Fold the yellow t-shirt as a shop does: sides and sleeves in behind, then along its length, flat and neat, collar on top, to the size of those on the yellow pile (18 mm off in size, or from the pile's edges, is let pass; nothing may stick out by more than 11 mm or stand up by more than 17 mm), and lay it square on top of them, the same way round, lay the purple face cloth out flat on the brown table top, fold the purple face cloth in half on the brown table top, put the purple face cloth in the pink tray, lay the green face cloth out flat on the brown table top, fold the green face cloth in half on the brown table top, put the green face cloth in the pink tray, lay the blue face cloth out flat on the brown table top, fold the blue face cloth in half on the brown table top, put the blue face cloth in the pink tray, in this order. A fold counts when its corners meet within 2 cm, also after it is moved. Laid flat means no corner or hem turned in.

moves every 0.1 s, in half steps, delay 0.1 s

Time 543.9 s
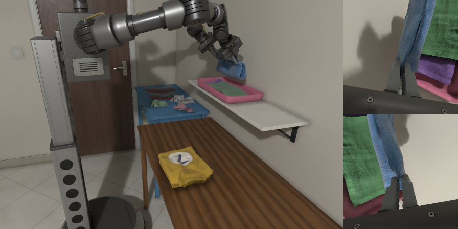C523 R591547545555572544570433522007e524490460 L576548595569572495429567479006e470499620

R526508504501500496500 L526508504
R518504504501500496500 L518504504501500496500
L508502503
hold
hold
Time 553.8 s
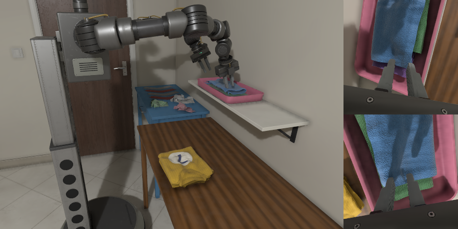C523 R581578540528593523590466528022e526500476 L559568589547587488414543474022e470505622

R504512501
R504510501
R504510501
R506510500
R508510501
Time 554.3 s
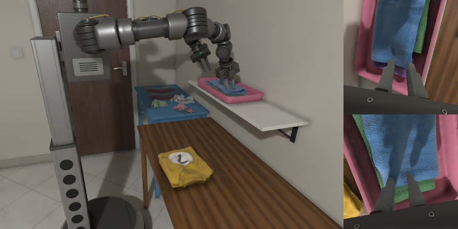C523 R582580540528593523590466528022e526502477 L559568589547587488414543474022e470505622

R510508501501500498500
R509506503
R509506505
R507504504
hold
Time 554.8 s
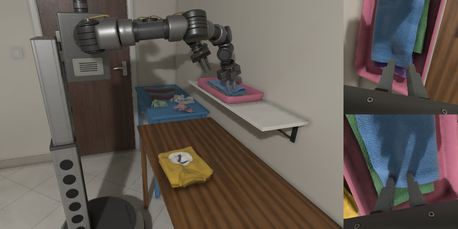C523 R585583540529593523590465528022e526503478 L559568589547587488414543474022e470505622

hold
hold
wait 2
R500494500
R500486500
R500478500499500502500
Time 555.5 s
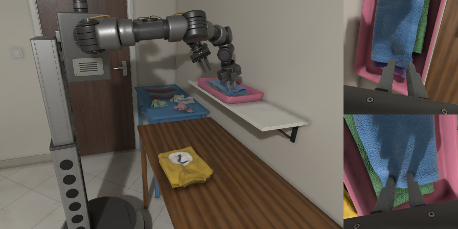C523 R585583540529593523590465528022e526504479 L559568589547587488414543474022e470505622

R497474501
R495474503e496476499
R489476501
R487480500
R489484501
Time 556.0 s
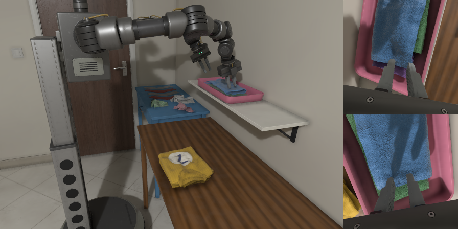C523 R584577541528593523590466528022e525499479 L559568589547587488414543474022e470505622

R494492500
hold
R499500502
hold
hold
hold
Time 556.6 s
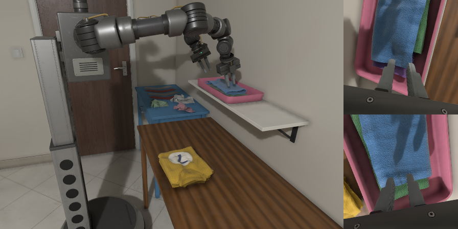C523 R583575541528593523590466528022e525498478 L559568589547587488414543474022e470505622

R492492493502498501540 L495494503500500500540
R486486485504498499540 L490492505499500502540
R481476475504498499540 L482486509499500502540
R475470468506498500534 L477484511499500504530
R471466467508498501500 L473480512
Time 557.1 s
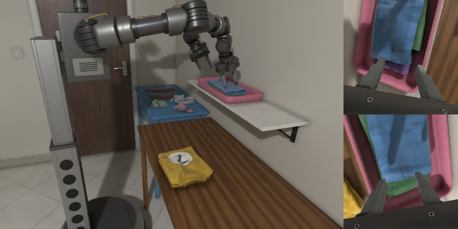C523 R580572537528593525589465528058e526496472 L557566590546588487413542474062e470504624

R471468467508498501500 L473482512499500504500
R472468465506498500500 L474482515499500504500
R472468465506496500500 L474482515499498504500
R472468465506496500500 L474482515499498504500
R473468468506498500500 L475482513499500504500
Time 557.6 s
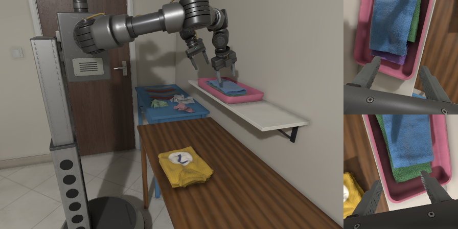C523 R573564529528591532589463528071e524492456 L550561594544589487412539473070e466502630

R475474473506498500500 L480484510
R481480481 L485488508499500502500
R491488491502498501500
hold
hold
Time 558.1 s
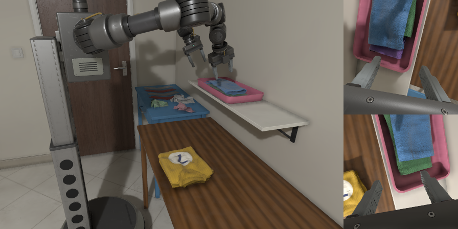C523 R568559524527589536588462528071e522490445 L546558595542590486412538472070e464500634

hold
hold
L504502499500500500495
L511506499502500501500
L522512499503498503500
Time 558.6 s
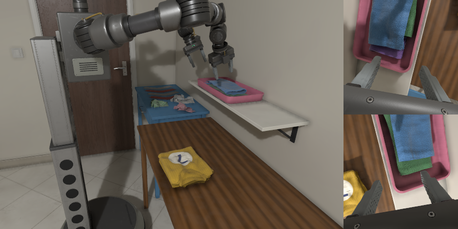C523 R569559524527589536588462528071e522490445 L547559596542590486411537472070e464500633

L533516496505498504495
L537520496505498504500
L537524496507498504495
L535530497507496504500
L533532496507496504495
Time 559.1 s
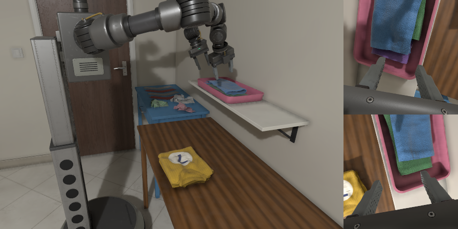C523 R569559524527589535588462528071e522491445 L555564595539592491410535473056e470500622

L528536497507496504500
L527536496508498503495
L522540497506498502500
L520542496502498501495
L514544496
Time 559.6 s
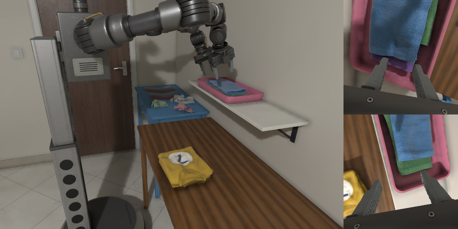C523 R569559524527589536588462528071e522490445 L562573594536593496410534472041e476505603

L511542497501500498495e504532468
L504542499e500524500
L499540497500500500495e499516515
L492530497e498512525
L491520497500500500495e497508527
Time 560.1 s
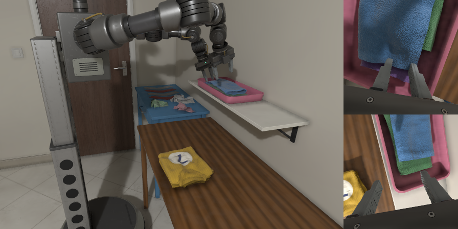C523 R569559524527589536588462528071e522491445 L564584593536593496410534472031e477511597

L494510498
L499502497500500500496
hold
hold
hold
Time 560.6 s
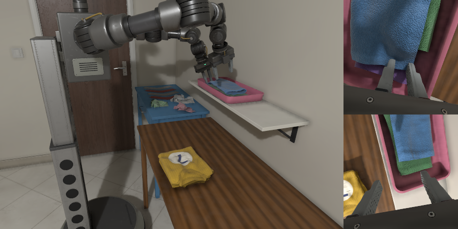C523 R569559524527589536588462528071e522491445 L563586593536593496410534472022e477513599

hold
L502504501
L502508501
L503508499
L502506501
L500504500
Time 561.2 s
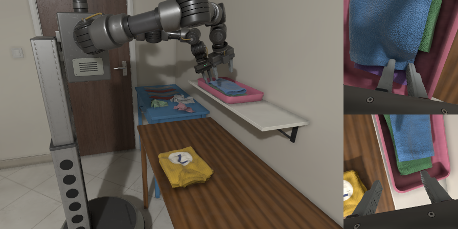C523 R569559524527589536588462528071e522491445 L563587593536593496410534472022e477514598

hold
L500502500
hold
L500504500
hold
